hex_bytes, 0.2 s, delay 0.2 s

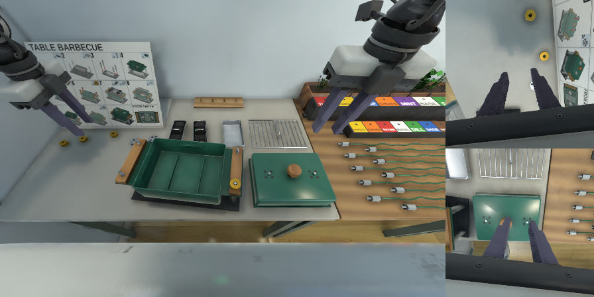R 248 279 258, 0 100 0, 99 0 -11, 36. L -432 359 338, 0 100 0, 4 0 100, 44. Base. Head 0 55. Camera 1294, 0 82 57, 100 0 0

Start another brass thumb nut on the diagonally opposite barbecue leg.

800800800800800800B8B9C393C94D7F77FD58FA8A800800800800800
